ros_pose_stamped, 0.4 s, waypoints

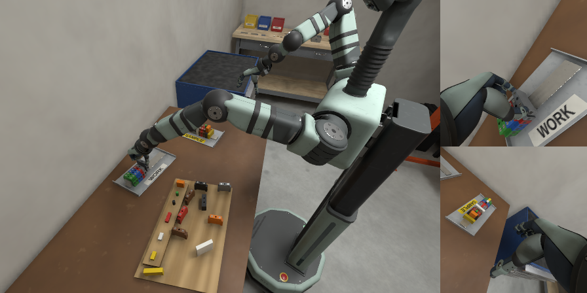R 460 -87 278, 0 0 -100, 100 0 0, 81, tips 13 -10 103, 18 89 104, 3 89 105, -11 90 102. L 661 410 68, -1 0 -100, -99 -15 1, 24, tips 12 -14 104, 12 -63 105, 5 -38 53, -9 -36 47. Base. Camera 72 726 718, 40 -62 -68, -82 -58 5
right_pose: {position: {x: 0.4602, y: -0.0871, z: 0.2779}, orientation: {x: -0.707, y: -0.707, z: 0.001, w: 0.000}}
right_gripper: {position: 0.0806}
right_thumb: {thumb_x: 0.0125, thumb_y: -0.0103, thumb_z: 0.1033}
right_index: {index_x: 0.0178, index_y: 0.0890, index_z: 0.1043}
right_middle: {middle_x: 0.0033, middle_y: 0.0895, middle_z: 0.1053}
right_ring: {ring_x: -0.0105, ring_y: 0.0899, ring_z: 0.1022}
left_pose: {position: {x: 0.6606, y: 0.4105, z: 0.0681}, orientation: {x: 0.758, y: -0.652, z: -0.002, w: 0.004}}
left_gripper: {position: 0.0241}
left_thumb: {thumb_x: 0.0120, thumb_y: -0.0141, thumb_z: 0.1042}
left_index: {index_x: 0.0119, index_y: -0.0634, index_z: 0.1053}
left_middle: {middle_x: 0.0054, middle_y: -0.0382, middle_z: 0.0528}
left_ring: {ring_x: -0.0086, ring_y: -0.0365, ring_z: 0.0469}
base: {forward: 0.0000, left: 0.0000, turn_left: 0.000}

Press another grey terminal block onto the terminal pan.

right_pose: {position: {x: 0.4603, y: -0.0866, z: 0.2778}, orientation: {x: -0.707, y: -0.707, z: 0.001, w: 0.000}}
left_pose: {position: {x: 0.6588, y: 0.4175, z: 0.0598}, orientation: {x: 0.758, y: -0.651, z: 0.015, w: 0.016}}
left_gripper: {position: 0.0086}
left_thumb: {thumb_x: 0.0126, thumb_y: -0.0279, thumb_z: 0.1016}
left_index: {index_x: 0.0137, index_y: -0.0492, index_z: 0.1026}
left_middle: {middle_x: 0.0054, middle_y: -0.0378, middle_z: 0.0528}
left_ring: {ring_x: -0.0086, ring_y: -0.0366, ring_z: 0.0469}
base: {forward: 0.0001, left: 0.0000, turn_left: 0.000}
